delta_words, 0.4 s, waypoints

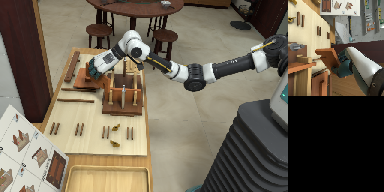R -141 612 867, -41 83 37, -65 1 -76, 8, tips 16 34 124, 21 57 126, 4 56 126, -12 55 121, -28 53 109. Base. Camera 777, 7 63 77, 99 -10 0

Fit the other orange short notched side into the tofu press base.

R right 61 up 5 away 93 ccw 26 tipright 1 close 8t500508498i500495499m500498499r499499500l500501500 B500500500
